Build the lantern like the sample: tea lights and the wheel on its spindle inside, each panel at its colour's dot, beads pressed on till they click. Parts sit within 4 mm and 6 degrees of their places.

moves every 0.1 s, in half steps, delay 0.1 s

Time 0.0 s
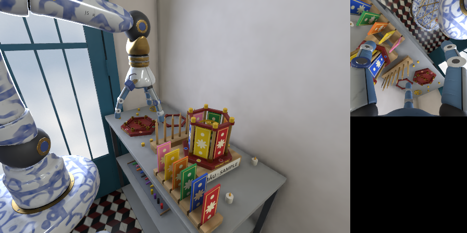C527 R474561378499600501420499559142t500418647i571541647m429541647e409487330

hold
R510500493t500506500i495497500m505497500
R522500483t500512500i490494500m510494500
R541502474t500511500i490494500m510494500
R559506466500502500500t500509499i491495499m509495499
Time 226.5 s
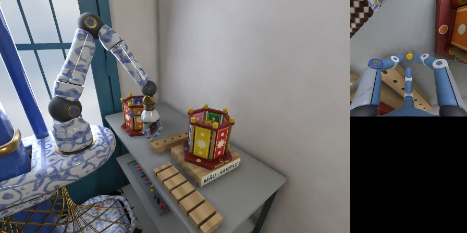C527 R470623436500600499548501588027t500478646i519511646m481511646e419498435

hold
hold
R498514501
R498528501
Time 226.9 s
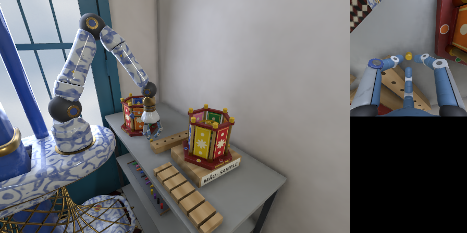C527 R470625437500600500546500589027t500478646i519511646m481511646e419498435

R500530500
R500524500t500502500i499499500m501499500
R500514500t500504500i497498500m503498500
R500506500t500504500
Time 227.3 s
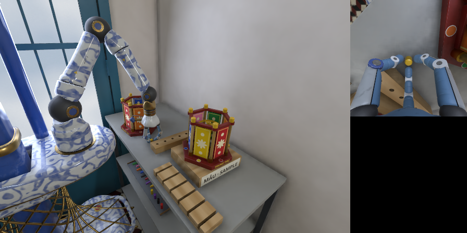C527 R470631437500600500547500588027t500479646i518511646m482511646e423501438

Rt500504500i497498500m504498500
Rt500504500i497498500m504498500
Rt500504500i497498500
Ri497498500m503498500
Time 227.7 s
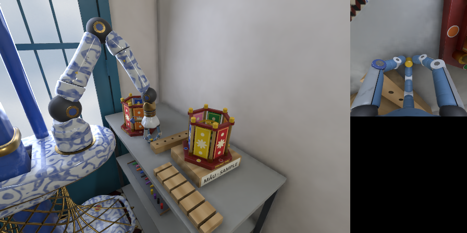C527 R470631437500600500547500589017t500484646i515508646m486508646e424501438

R500496500t500502499i497499499m503498499
R500476500t500505497i493496496m508496496
R499450498t500509495i488493493m512493493
R497424500t500508496
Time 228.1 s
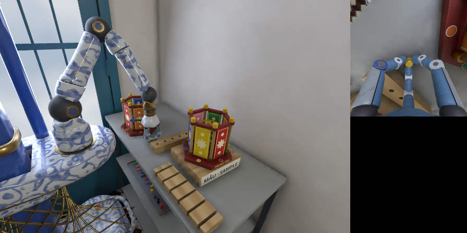C527 R470630437500600500547500588015t500486646i514508647m487508647e422500437

R495406504e437462460
R492398509m510494494
R488396511
R488398517497500500500
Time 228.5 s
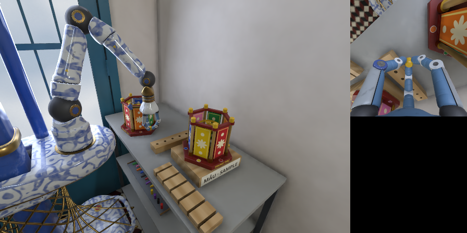C527 R469610438500600501546499589012t500486646i513507646m488507646e409492427

R485402526
R483406540
R482414553
R482438569501498502500
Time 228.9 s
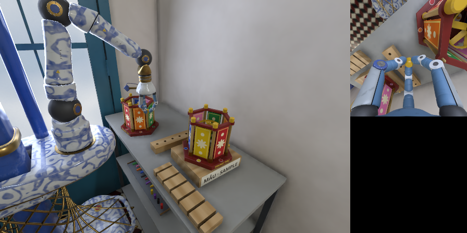C527 R465588444501600500546500589012t500486646i513507646m488507645e401487410

R482464576
R486494561
R491516534
R495516514
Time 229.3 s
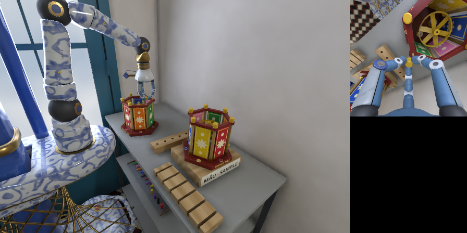C527 R462579457500600500545500589012t500486646i513507646m488507645e400487413

hold
R500500500
hold
R500502500
R500508500
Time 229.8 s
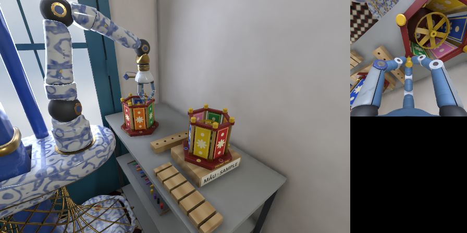C527 R461582460500600501545500589012t500486646i513507646m488507645e400487415

R502514499
R502516499
R500516500
R500510500
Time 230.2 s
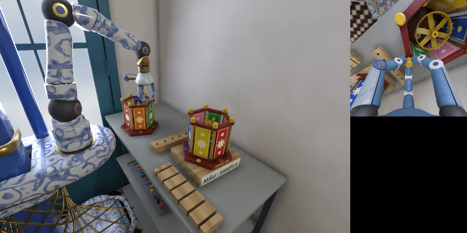C527 R461584460500600501545500589012t500486646i513507646m488507645e401488417

hold
hold
R501502502t500506497i492496495m507496496
R501506502t500502499i497499499m502499499
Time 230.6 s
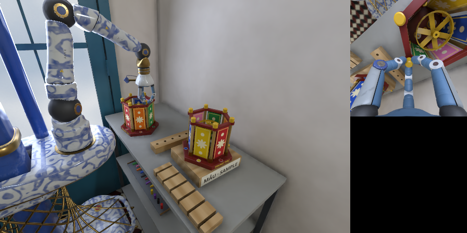C527 R461586460500600501545499589012t500486646i513507646m488507645e401488418

Rt500499500i501500500m499500500
Rt500499500i501500500m499500500
Rt500498500i502501500m499501500
Rt500498500i502501500m498501500
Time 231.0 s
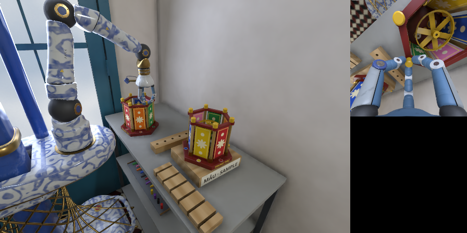C527 R461586460500600501545500589015t500485646i514508646m486508646e401488418

Rt500496500i503502500m497502500
Ri502501500
Rt500497500i502501500m497502500
R500496500
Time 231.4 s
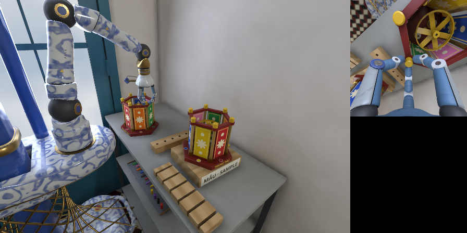C527 R461586460500600501545499589022t500481646i517509646m484509646e401488418

R500476500t500498501i501501501
R500454500m499501501
R499452498
R499458498
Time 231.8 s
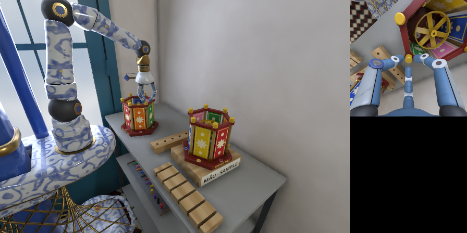C527 R461581460500600501545499589027t500479647i519510647m482511646e401487415

R499476498
hold
hold
hold
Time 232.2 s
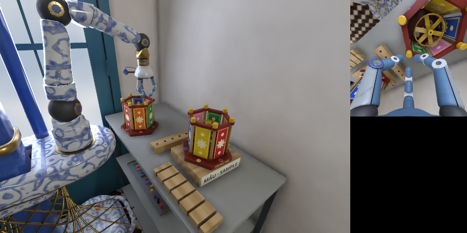C527 R461575460500600501545499589028t500478647i519511647m481511647e400487412

hold
B500497500
B500487500
B500474500
B501463500
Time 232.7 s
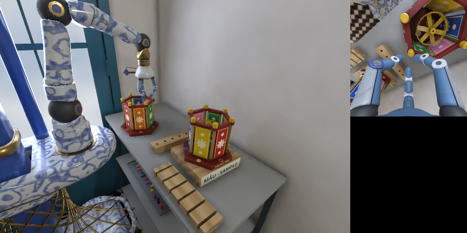C527 R463576457500600500545500589028t500478647i519511647m481511647e402487410

B501455500
B501451500
B501452500
B500457500
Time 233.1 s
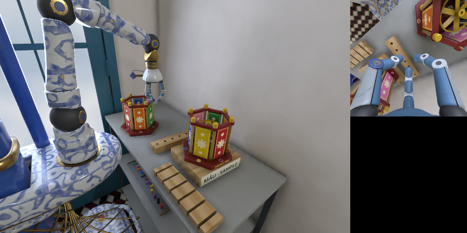C527 R476576441500600501545499589028t500478647i519511647m481511647e413487395

B500466500
B500477500
B500490500
hold
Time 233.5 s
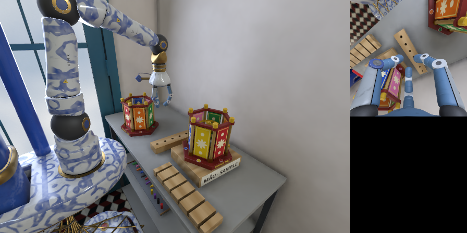C527 R484576430500600501545499589027t500478647i519511647m481511647e422487383

hold
R521500504499502498500t500502499i497499499m503498499 B500499500
R547502510496502498500t500506498i493496497m507496497
R572516519494504495500t500502499i497499499m502498499
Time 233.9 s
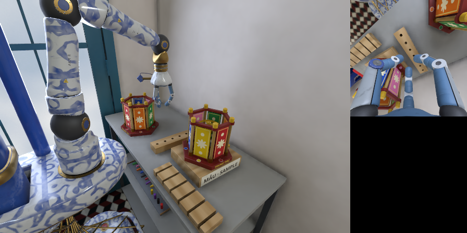C527 R485576431500600500546500589026t500479647i518510647m482511647e423487385

R586532525491506492500t500504499i495497498m505497498
R592542526490506490500t500498501i503501501m498501501
R592548526489508488500
R589552526490508487500i503502502m497502502
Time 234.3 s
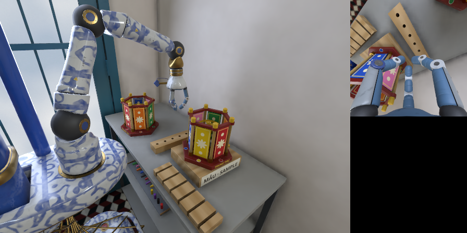C527 R506583436506600492550504587018t500482646i515508645m486508645e431495405

R589554526492506489500
R590554523492506489500
R588556521490506487500
R587558520493506488500e557578550
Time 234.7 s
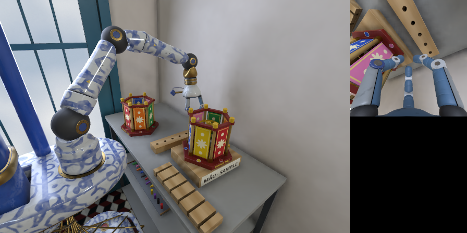C527 R526595441512598484555507583023t500480646i517510647m483510647e444509421

R589560516493506488500e560582540
R590560507493506488500
R590558497494506489500
R588556484496504491500
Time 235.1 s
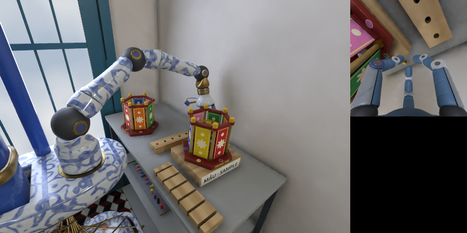C527 R546608443518596477560508580023t500480646i517510647m483510647e458527429

R586550471497502492500
R580538453
R568528441
R546516448
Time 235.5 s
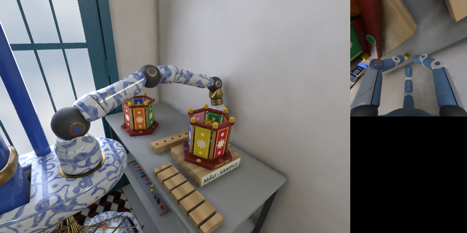C527 R564618435521594474561508579023t500480646i517510647m483510647e474543426

R528506461
R513500480502500499500
hold
hold
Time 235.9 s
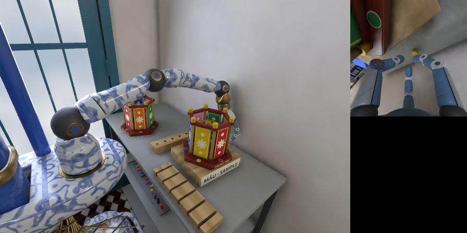C527 R569620428521594475561507579023t500480646i517510647m483510647e479546420

hold
hold
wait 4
R506514505501500502500
R510528510502502506500
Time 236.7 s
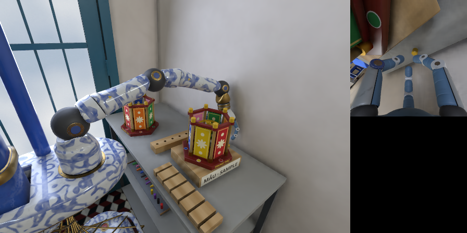C527 R569620428522594475561507579023t500480646i517510647m483510647e479545420

R509532506
R506530501
R501518502
hold
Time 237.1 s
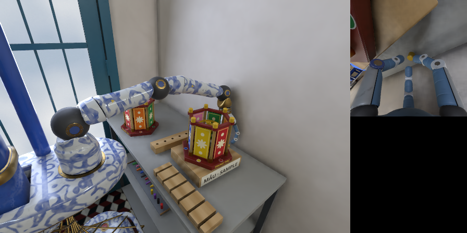C527 R571627429519595476561508578023t500480646i517510647m483510647e483553418

hold
hold
R500512500
R501524502t500502500i497498500m503498500
R501520502t500505500i495497500m505497500
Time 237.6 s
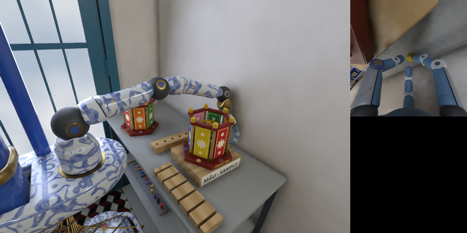C527 R571628429519595476561508578023t500480646i517510647m483510647e483554418

R500510500
Ri499499499m501499499
Rt500503498i495497497m506497497
Rt500506496i490494494m510494494
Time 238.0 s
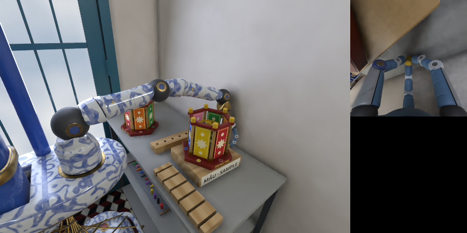C527 R571631430519595476561508578016t500484647i513508647m486508647e484556418

Rt500509495i488493493m513493492
R500498500t500508496m512493493
R499492498i489494494
R499488498t500506498i491496496m509496496
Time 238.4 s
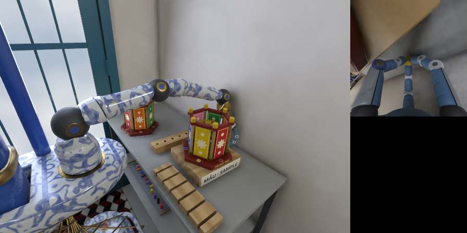C527 R571631430519595476561508579013t500485645i512507646m488507645e484556418

R496482498t500500501i499500500m503499499
R492470496t500499501i499500500m501500500
R489462498t500501500i497499499m503499499
R487464502t500496502i504503503m496503503
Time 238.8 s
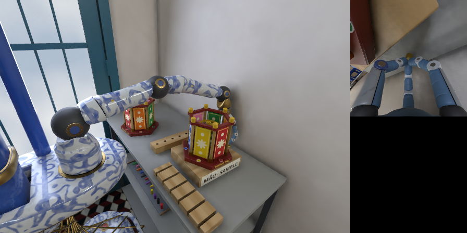C527 R570627429519595476561508579001t500489644i507503643m493503643e482551419

R484460509t500500501i500500501m501500500
R479456518500502500500t500498502i504503503m496503503e478476517
R460454537500504500500t500501500i499500500m501500500
R454462542t500499501i503502502m497502502
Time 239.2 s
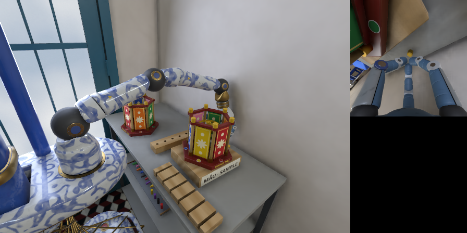C527 R567619431519595476562508578004t500488645i508504645m492504645e478545421

R474482522i502501501
R495498504
R502500499
hold
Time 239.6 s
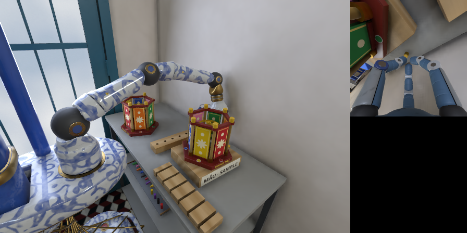C527 R560613437519595476563507578009t500487647i510506646m489506646e473540425

R500498500
R500488500e500486500
R500470500e500468500
R499458498e500458500
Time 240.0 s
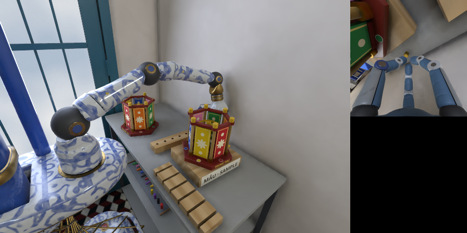C527 R560611437519595475563508577010t500487647i511506647m489506647e473539425

R500454500e500458500
R500458500e500458500
R500470500e500468500
Re500486500
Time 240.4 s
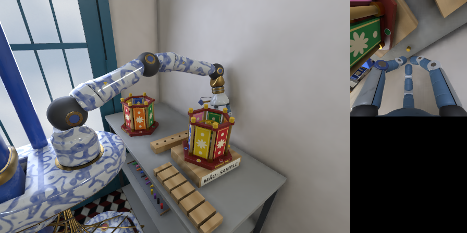C527 R560602437519595476563508578010t500487647i511506647m489506647e473530425

hold
hold
hold
hold
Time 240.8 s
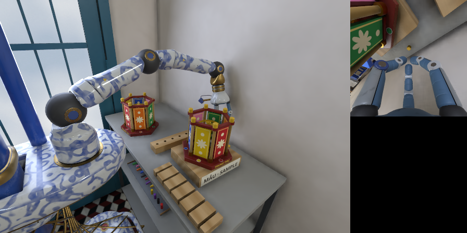C527 R560600437519595476563508577010t500487647i511506647m489506647e473528425

hold
Re502492493
Re506488485
R500498497e508486481
Re505490486
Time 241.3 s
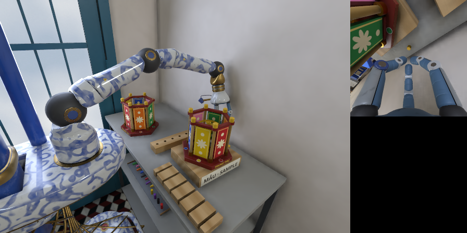C527 R560600437519595476563508578010t500487647i511506647m489506647e474527423

R500498500
hold
hold
hold
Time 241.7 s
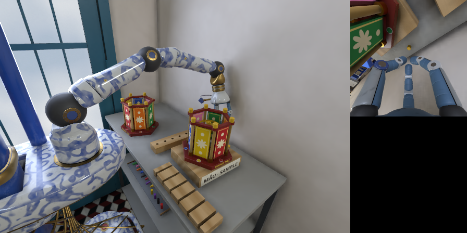C527 R560600437519595476563508578010t500487647i511506647m489506647e475525422

R499500498503508498500t500495500i505503500m495503500
R498502497506516495500t500493500i507504500m493504500
R495504496509522496500t500494500
R495508496512528493500
